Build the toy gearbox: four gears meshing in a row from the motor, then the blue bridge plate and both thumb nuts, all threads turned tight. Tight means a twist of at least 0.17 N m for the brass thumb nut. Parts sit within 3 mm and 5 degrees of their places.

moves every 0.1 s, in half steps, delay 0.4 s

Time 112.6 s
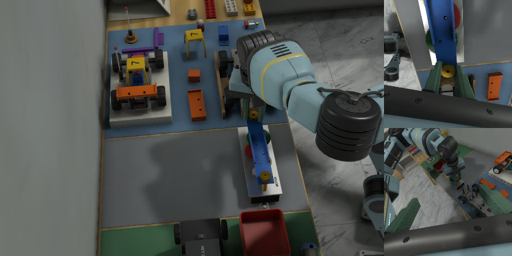C549 R561683544466547419411510544110e593718634 L526757480500600500407501538023e558687411

L500498500500622500500
L499498498500620500500e499508498
L499498498500620500500
L499498498500620500500
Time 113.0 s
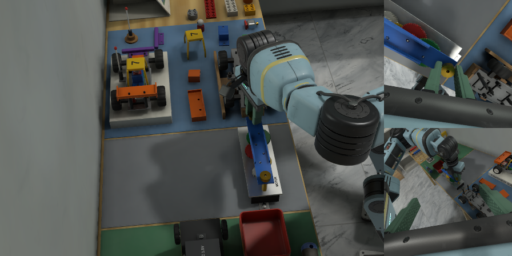C549 R561683544466547419411510544110e592718634 L526757480500600500471501596023e558689411

L499498498498622501500e499508498
L499498498498622501500
L499498498498622501500
L499498498498620501500e499508498
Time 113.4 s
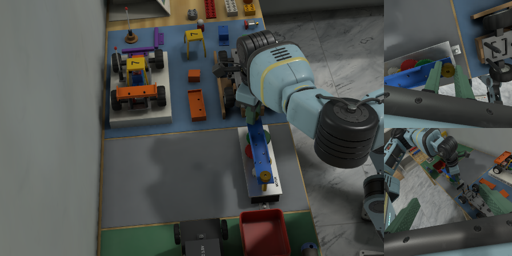C549 R561683544466547419411510544110e593718634 L526757480500600500556500583023e558690410

L499498498500620500500
L499498498501622502500
L497498499499622503500e501502497
L497498499498616501500
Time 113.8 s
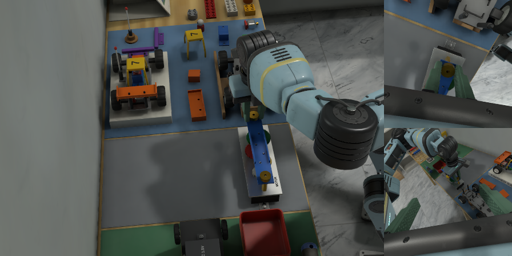C549 R561683544466547419411510544110e593718634 L526757480501600500600499508023e557691410

L497498499498588501500
L497498499500558500500
L497498499500542500500e499508498
L497498499501538502500
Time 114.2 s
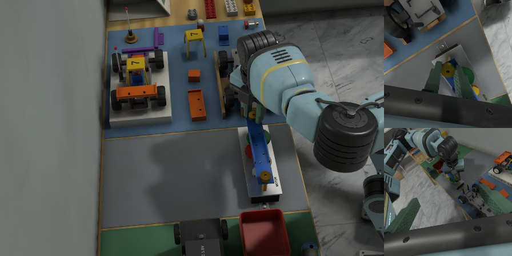C549 R561683544466547419411510544110e592718634 L526757480500600500576500435023e557693410

L497498499501538502500
L497498499499542503500
L497498499498570501500
L497498499498600501500e498506501
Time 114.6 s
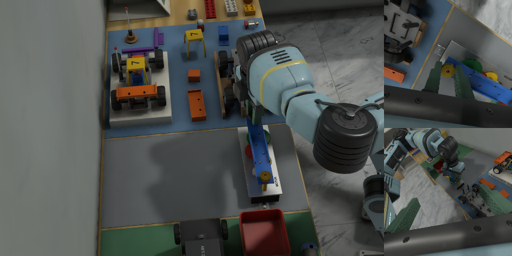C549 R561683544466547419411510544110e592718634 L526757480501600500535500406023e557694410

L499498498500616500500
L501498497500616500500
L499498498500578500500
L499498498500530500500e500502500
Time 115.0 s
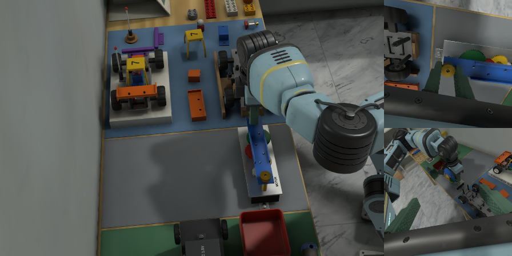C549 R561683544466547419411510544110e593718634 L526757480500600500488500401023e557693410

hold
hold
L500500500500500500500
hold
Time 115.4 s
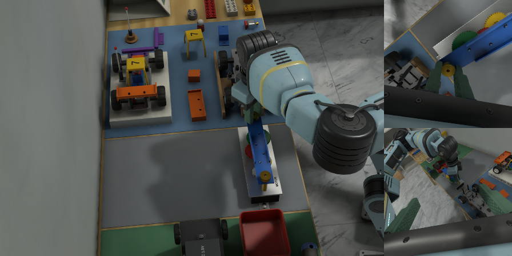C549 R561683544466547419411510544110e593718634 L526757480500600500429500430022e557694410

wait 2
L499500498500494500513
L499498498500480500500
L499498498500442500500
L502500499500404500500e500500500
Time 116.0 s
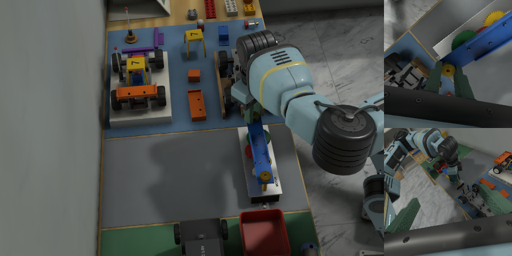C549 R561683544466547419411510544110e592718634 L526757480500600500428500430022e557695410

L502500499500384500500
L500500500500380500500
L498500501500380500500e500498500
L500500500502380499500
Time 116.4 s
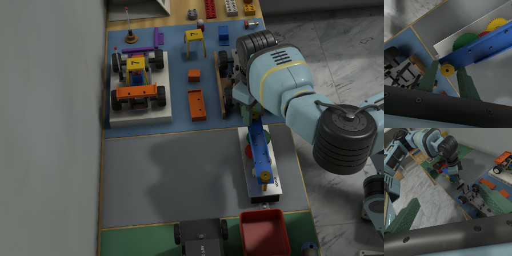C549 R561683544466547419411510544110e592718634 L526757480500600500444500417035e557694410

L500500500502380499500
L500500500500380500500e501492502
L500500500500380500500
L500500500500380500500e500498500
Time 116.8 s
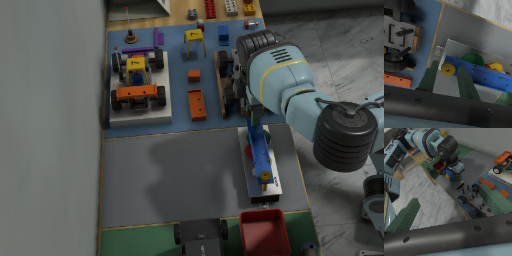C549 R561683544466547419411510544110e593718634 L526756480500600499527499404035e557693410

L500498500501380502500
L500502500500380500500e500498500
L500502500502380499500
L500500500502380499500
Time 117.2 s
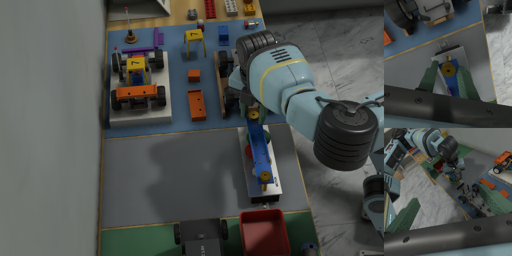C549 R561683544466547419411510544110e592719634 L526757480501600500592499460035e557692410

L500498500500380500500e502492499
L500500500500380500500
L500500500500380500500e500500500
L500498500500380500500
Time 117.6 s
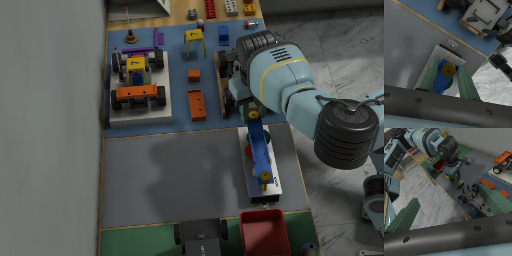C549 R561683544466547419411510544110e593718634 L526757480500600500589500545035e557691410

L502500499500380500500
L501500502500380500500e501490502
L501500502502382499500
L500500500502382499500e502494499
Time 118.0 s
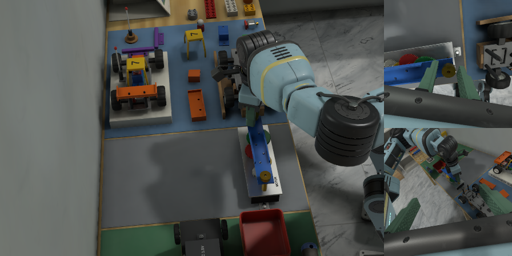C549 R561683544466547419411510544110e592718634 L526756480500600500521500598035e558689410

L500500500500380500500
L500500500500388500477e499494504
L500500500500430500500
L499500498500474500500
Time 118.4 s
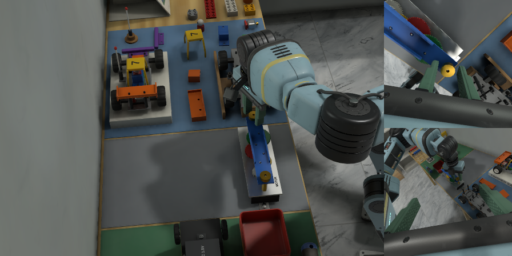C549 R561683544466547419411510544110e592718634 L526757480500600500438500578035e558687411

hold
hold
L498500501500500500500
hold
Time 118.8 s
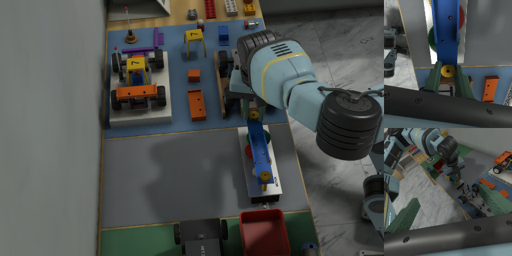C549 R561683544466547419411510544110e592718634 L526757480500600500401500517023e558686411

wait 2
L498500501500550500500
L498500501500600500500e499512496
L498500501500620500500
L498500501500622500500
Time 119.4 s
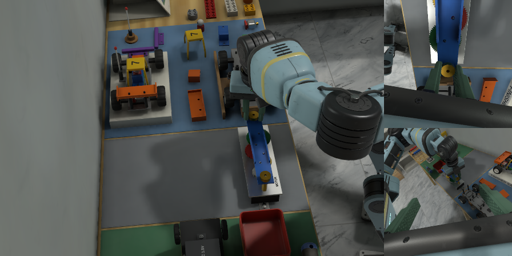C549 R561683544466547419411510544110e592718634 L526757480500600500401500514023e558686411

L500500500498622501500e499506498
L499500498498622501500
L499500498500622500500e501510496
L499500498500622500500
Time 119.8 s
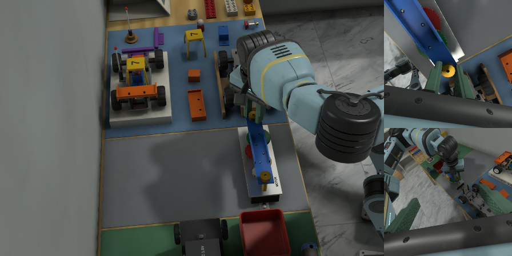C549 R561683544466547419411510544110e592718634 L526757480500600500432500573023e558688411

L499500498498622501500e499508498
L499500498498620501500
L499500498498620501500e497512499
L499500498499622503500
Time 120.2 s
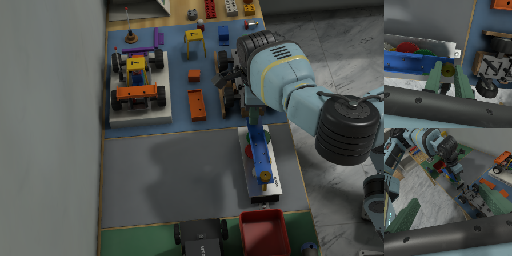C549 R561683544466547419411510544110e592718634 L526757480500600500504500600023e558689411

L499500498500622500500
L499500498500622500500e501504497
L499500498498620501500
L499500498498620501500e499508498
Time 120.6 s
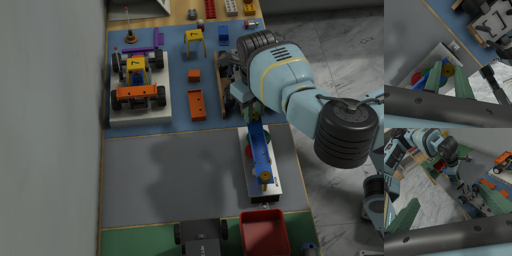C549 R561682544466547419411510544110e592718634 L526757480500600500587500550023e557691410

L497500499498622501500
L497500499500622500500e499508498
L497500499500618500500
L497500499500616500500e499508498
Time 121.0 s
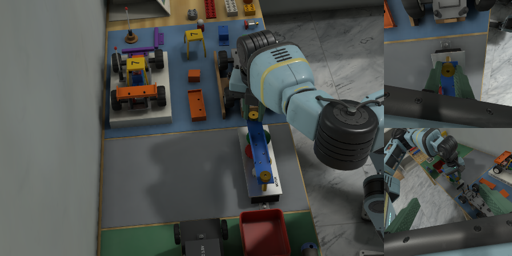C549 R561683544466547419411510544110e592719634 L526757480500600500597500474023e557692410

L497500499499616503500
L497500499499616503500
L497500499498616501500e498508501
L497500499498614501500
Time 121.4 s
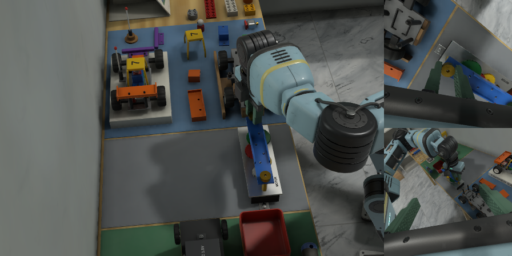C549 R561683544466547419411510544110e593718634 L526757480501600500531500405023e557693410

L497500499500582500500
L497500499500536500500
hold
hold
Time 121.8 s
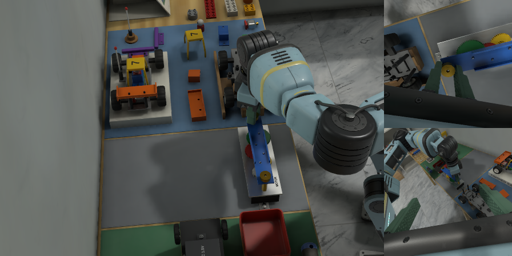C549 R561683544466547419411510544110e593718634 L526757480501600500449500414023e557694410

L500500500500500500500
hold
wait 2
L497500499500494500512
L497500499500480500500
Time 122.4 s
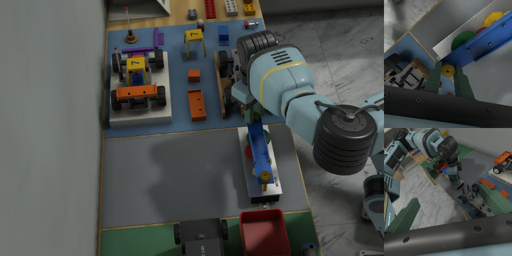C549 R561683544466547419411510544110e593718634 L526757480501600500428500431023e557694410

L497500499500442500500
L500500500500402500500e500498500
L501498502500384500500
L500500500500380500500e500500500
L500500500500380500500
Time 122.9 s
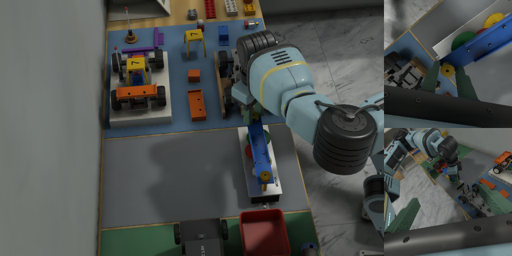C549 R561683544466547419411510544110e593718634 L526757480500600500430500428030e557694410

L500500500502380499500
L500498500503380501500e502494499
L502500499500380500500
L502500499500380500500e500498500
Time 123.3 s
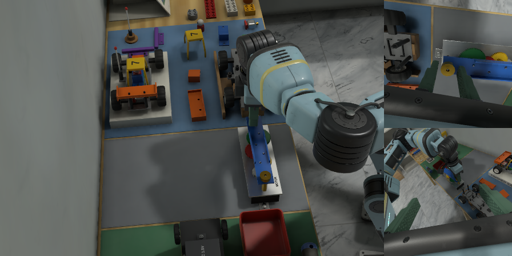C549 R561683544466547419411510544110e593718634 L526757480500600499504499400035e557693410

L500500500500380500500
L500502500502380499500
L498500501502380499500e502494499
L500500500500380500500
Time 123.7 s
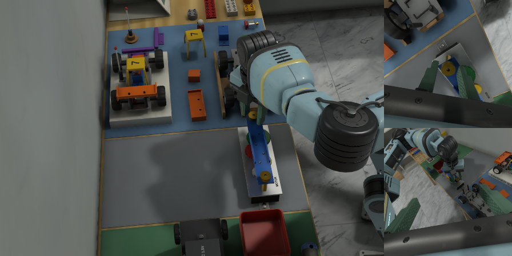C549 R561683544466547419411510544110e593718634 L526757480500600500580500440035e557692410

L500500500500380500500e500500500
L500498500500380500500
L500500500500380500500
L500500500500380500500e501492502
